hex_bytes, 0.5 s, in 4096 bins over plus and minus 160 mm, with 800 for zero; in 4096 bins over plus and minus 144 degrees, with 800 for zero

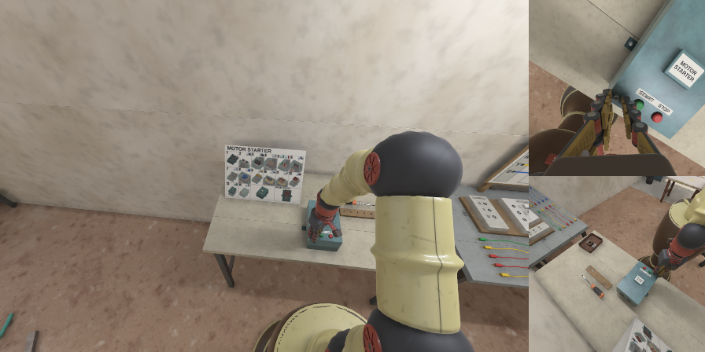R 220 849 411, 0 100 0, 86 0 51, 15. Base. Camera 972, 0 75 67, 100 0 0

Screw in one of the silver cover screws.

8248488028017FD4D0E2E800800800
